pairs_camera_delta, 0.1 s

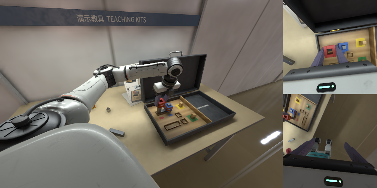R 341 12 86, 0 81 58, 66 44 -61, 128. L 117 56 587, -8 65 76, 94 -21 28, 44. Base. Head 49 36. Camera 1294, 0 -81 -58

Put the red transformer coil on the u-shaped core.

R: position x=+0 y=+0 z=+0 | L: position x=+0 y=+3 z=+2 rotation rx=+0.1 ry=-0.1 rz=-0.1 grip=-6
